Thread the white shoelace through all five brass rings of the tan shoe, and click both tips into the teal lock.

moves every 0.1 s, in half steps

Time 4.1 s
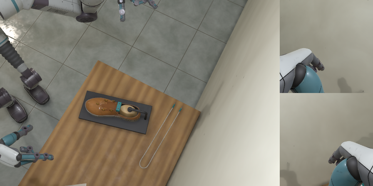C570 R431785303570558541561480423084t521486652i522625654m508555593e314857297 L516786437540537416408511462083t521514652i522374654m508445593e451880500

hold
hold
hold
hold
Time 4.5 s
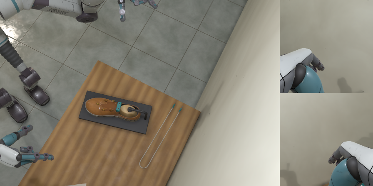C570 R431785303570558541561480423084t521486652i522625654m508555593e314857296 L516786437540537416408511462083t521514652i522374654m508445593e451880500

B499497507
B499492518
B498486533
B497481546
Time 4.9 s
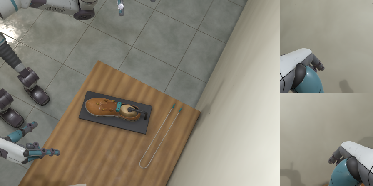C570 R437785308568558545566480427084t521486652i522625654m508555593e318857295 L514786447545537419411511456083t521514652i522374654m508445593e447880504

B497476558
B497472567
B496468574
B496466579
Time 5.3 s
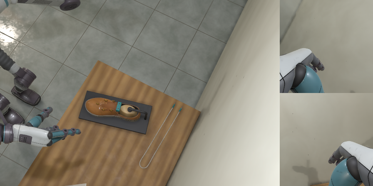C570 R452785325558558557578480441084t521486652i522625654m508555593e336857290 L501786476559537428421511440083t521514652i522374654m508445593e425880519

B496465582
B497466582
B496467580
B497469575
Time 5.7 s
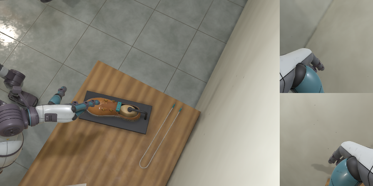C570 R464785349543558569590480460084t521486652i522625654m508555593e360857288 L478786507574537444436511424083t521514652i522374654m508445593e395880532

B497472567
B497476557
B497481546
B498486533
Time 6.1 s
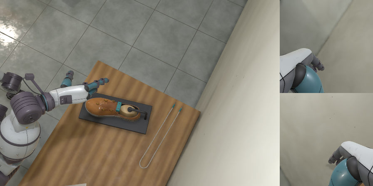C570 R470785366532558575595480474084t521486652i522625654m508555593e378857291 L459786524582537456449511415083t521514652i522374654m508445593e372880537

B499492519
hold
hold
hold
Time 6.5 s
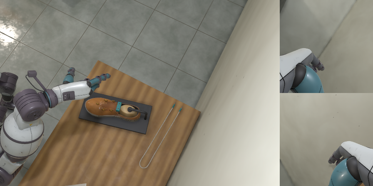C570 R471785369531558575595480476084t521486652i522625654m508555593e381857292 L457786527582537457450511414083t521514652i522374654m508445593e367880537

hold
hold
hold
hold
hold
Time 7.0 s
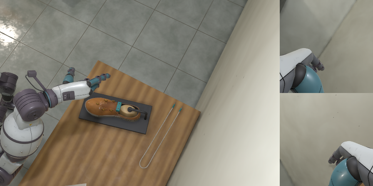C570 R471785369531558575595480476084t521486652i522625654m508555593e381857292 L457786527582537457450511414083t521514652i522374654m508445593e367880537

E499501
E483514
E456538
E425565
E407581
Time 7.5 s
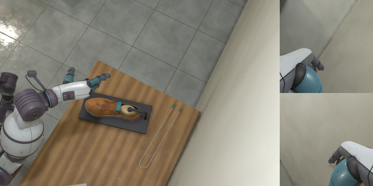C570 R470785369531558575595480476084t521486652i522625654m508555593e381857292 L457786527582537457450511414083t521514652i522374654m508445593e367880537

E411577
E437555
hold
hold
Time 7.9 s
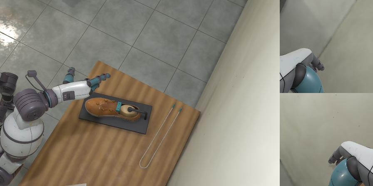C570 R471785369531558575595480476084t521486652i522625654m508555593e381857292 L457786527582537457450511414083t521514652i522374654m508445593e367880537

hold
hold
hold
hold
R508510500500502500500t500501500i499498500 L508506488502502500500t500499500i499502500
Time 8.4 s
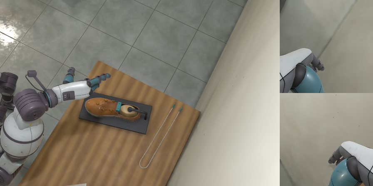C570 R471785369531558575595480476083t521486652i522625654m508555593e381857292 L457786527582537457450511414083t521514652i522375654m508445593e367880537

R521522502498504502500t500504501i499495500 L518514476504506501500t500496501i500505500
R539542502497508505500t500507501i500493500 L532528455507512503500t500493501i500507500
R553554502495512507500t500510501i500494499 L543536438509516502500t500490501i500506499
R564568504495516507500t500511500i500494498 L552544424511520502500t500489500i500506498
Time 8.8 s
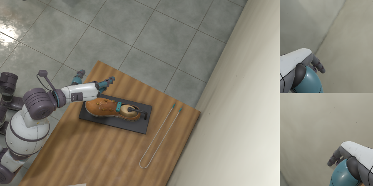C570 R479794369533561572594483471068t522496653i521614655m508555593e381859294 L464792516578541452443515419068t522504653i522386655m508445593e367881535

R568570503495516507500t500511500i500494499 L555546420513522502500t500489500i500506499
R568574505493516507500t500510500i500492500 L557548417513522502500t500490500i500508500
R570574502493516507500t500510500i500491496 L557548417513522502500t500490500i500509496
R570574504493518507500t500509497i501490490 L557546415511522502500t500491497i501510490
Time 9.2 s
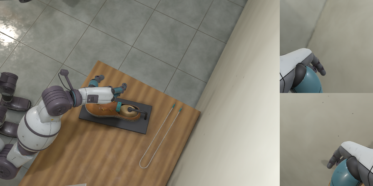C570 R493808370537565566591487462049t522509653i522602652m508555593e383862298 L475802500569547445431520430049t522491653i522398652m508445593e367884532

R570574504495518507500t501510490i502490485 L557548415511522502500t501490490i502510485
R570574504495518507500t502511484i503491485 L557548415513522502500t502489484i502509485
R570576502493518507500t501508486i502491491 L557548417513522502500t502492486i502509491
R570574502493518507500t501507489i502491496 L553546416512522500500t501493489i502509496
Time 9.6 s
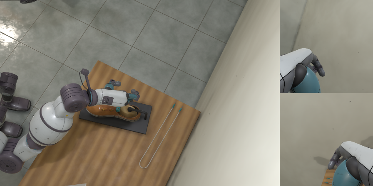C570 R507823370540570559587490452030t524522637i525589636m508555593e385864305 L486811482560553440421524443030t524478637i525410636m508445593e371884530

R570574504493518507500t500507495i501490499e519502533 L544548416510522500500t500493495i501510499
R572574504493518507500t500509498i501490500e521500533 L528548417511520502500t500491498i501510500
R570572504493516507500t500509499i500495500 L511548420509518502500t500491499
R570574504495516507500i500496500 L495550422508516500500i500505500
